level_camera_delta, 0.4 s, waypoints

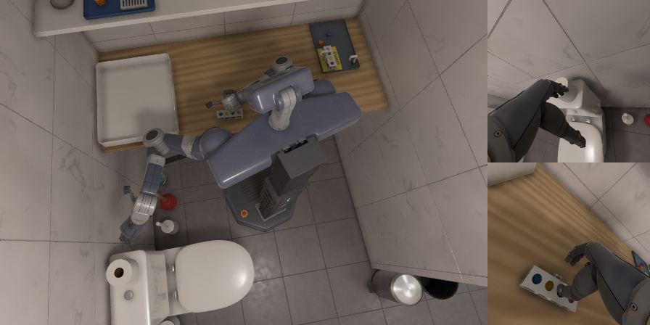R -77 1322 712, 2 100 -2, -11 2 99, 50, tips 16 15 125, 23 79 125, 6 79 125, -10 40 66, -21 39 60. L -438 1191 81, 0 100 0, 76 0 65, 96, tips 15 12 123, 21 -106 124, 4 -106 125, -13 -107 122, -28 -104 102. Base. Camera 2205, 0 96 29, 100 0 0

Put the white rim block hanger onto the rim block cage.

R502484501500500500491t499505500i500495500m500496500r500500499l501500499 L500500500 B500500500
